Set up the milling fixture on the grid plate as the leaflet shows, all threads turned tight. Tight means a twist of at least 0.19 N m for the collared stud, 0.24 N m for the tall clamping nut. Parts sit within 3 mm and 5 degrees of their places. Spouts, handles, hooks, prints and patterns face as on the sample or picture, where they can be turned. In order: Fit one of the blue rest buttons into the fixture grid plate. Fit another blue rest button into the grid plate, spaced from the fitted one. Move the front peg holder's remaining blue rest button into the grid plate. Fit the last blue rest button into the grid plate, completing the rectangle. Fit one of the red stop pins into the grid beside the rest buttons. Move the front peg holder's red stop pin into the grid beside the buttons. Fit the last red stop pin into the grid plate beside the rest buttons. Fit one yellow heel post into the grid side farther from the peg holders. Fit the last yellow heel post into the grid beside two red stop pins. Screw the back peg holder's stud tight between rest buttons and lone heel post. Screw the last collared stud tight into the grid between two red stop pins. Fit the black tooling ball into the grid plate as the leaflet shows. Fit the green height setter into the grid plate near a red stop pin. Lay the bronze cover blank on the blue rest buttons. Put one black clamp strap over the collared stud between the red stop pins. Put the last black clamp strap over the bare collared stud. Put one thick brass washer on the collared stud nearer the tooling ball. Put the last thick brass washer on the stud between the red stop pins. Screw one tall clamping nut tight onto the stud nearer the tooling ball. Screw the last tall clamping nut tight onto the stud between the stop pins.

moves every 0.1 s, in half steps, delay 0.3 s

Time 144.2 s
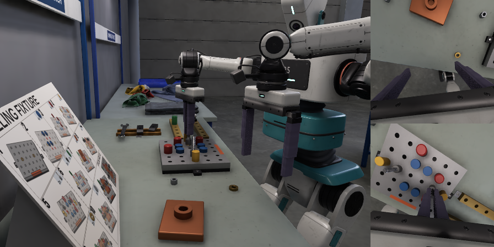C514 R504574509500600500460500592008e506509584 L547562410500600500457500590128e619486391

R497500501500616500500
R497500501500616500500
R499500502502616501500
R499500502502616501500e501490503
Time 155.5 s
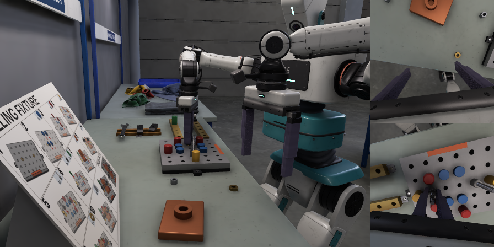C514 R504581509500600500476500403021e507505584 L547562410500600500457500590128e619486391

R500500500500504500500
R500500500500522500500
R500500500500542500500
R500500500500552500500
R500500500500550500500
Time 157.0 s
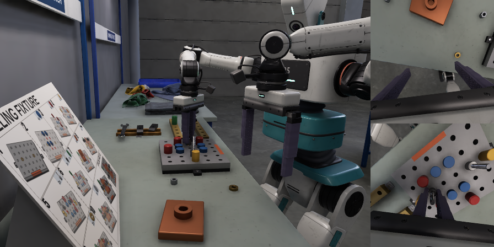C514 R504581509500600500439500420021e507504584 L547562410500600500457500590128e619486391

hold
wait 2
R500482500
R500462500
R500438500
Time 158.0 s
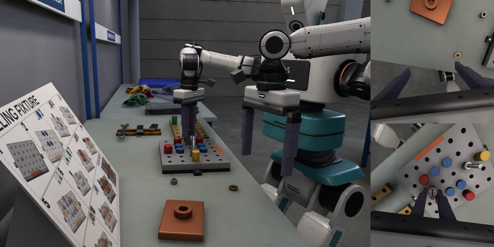C514 R504573509500600500439500421027e508501584 L547562410500600500457500590128e619486391

R505474554501464498500e514498551
R506486580501448498500
R509492598500434500500
R512496608500428500500
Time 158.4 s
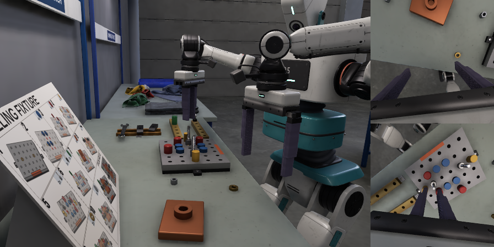C514 R504559512500600500445500417031e510495587 L547562410500600500457500590128e619486391

R512498608502428501500
R510502607502428501500
R510504607503428499500
R511506610503426499500
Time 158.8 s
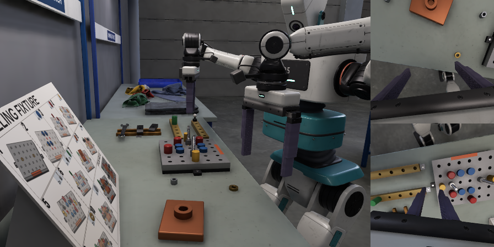C514 R506557533500600499489499401036e517500607 L547562410500600500457500590128e619486391

R511508610503426499500
R511510610503426499500
R510512607500426500500
R510514607500428500500
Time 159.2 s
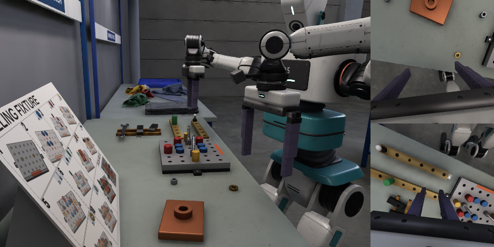C514 R508557557500600499543500410036e531508627 L547562410500600500457500590128e619486391

R511516610502428501500e589544537
R510520607503426499500e583540528
R509524603503428499500e583522522
R509530592502438501500e583502518
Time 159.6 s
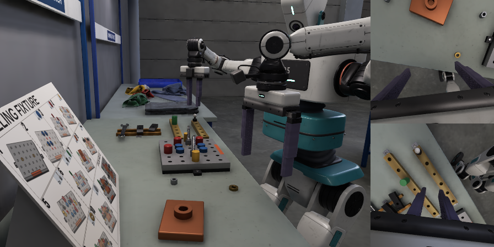C514 R511560581500600499584500446036e551518640 L547562410500600500457500590128e619486391

R508534575502450501500e568488511
R505546548502466501500e552480507
R500558525502482501500e533482503
R499562510
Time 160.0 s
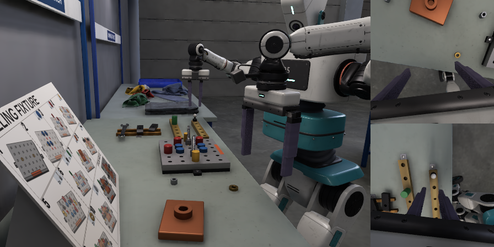C514 R513565603500600499600500496036e570523646 L547562410500600500457500590128e619486391

R499560502
R501548498
R501530498
R500514500
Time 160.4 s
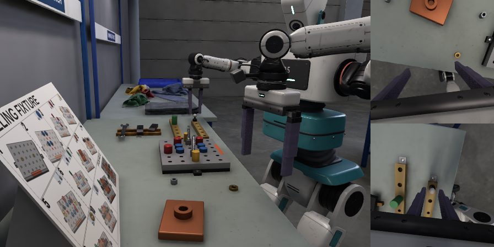C514 R514577611500600500599500512036e579520647 L547562410500600500457500590128e619486391

R500504500
hold
R500500500500498500500
hold
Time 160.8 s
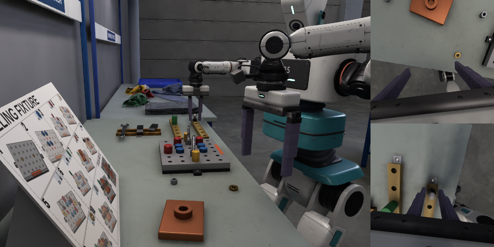C514 R514585610500600500599500512036e580519647 L547562410500600500457500590128e619486391

hold
R500498500500500500464
hold
hold
hold
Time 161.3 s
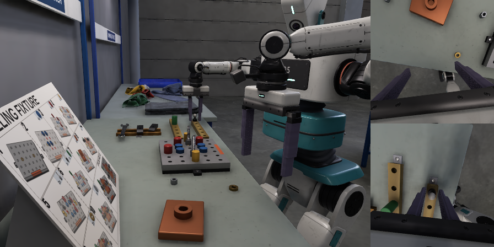C514 R514585611500600500599500513036e580519647 L547562410500600500457500590128e619486391

hold
hold
R500498500
R500482500
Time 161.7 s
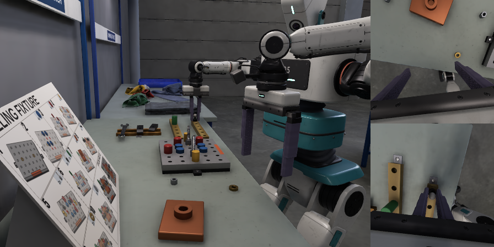C514 R514585611500600500599500513021e580519647 L547562410500600500457500590128e619486391

R501460498
R501436490e487504500
R502420475e475496500
R505420447
R508430420
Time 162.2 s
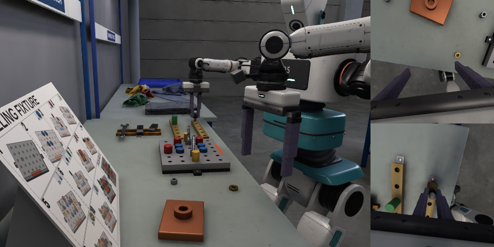C514 R514579610500600500599500513021e579519647 L547562410500600500457500590128e619486391

R511446400
R513462388
R513478382
R512488377
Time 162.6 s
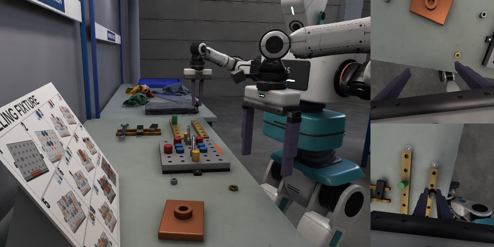C514 R515562597499600500599500513021e570518646 L547562410500600500457500590128e619486391

R513494376
R513500376e389484424
R515506376e398480416
R513510376
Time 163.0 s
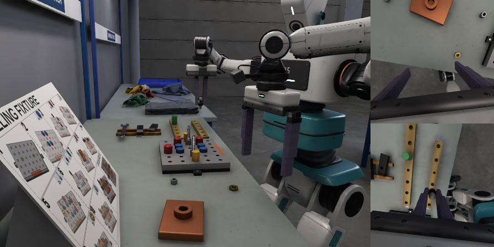C514 R518557570500600501599500513021e546515638 L547562410500600500457500590128e619486391

R513514376
R513516376
R513518376
R512520377e454490381
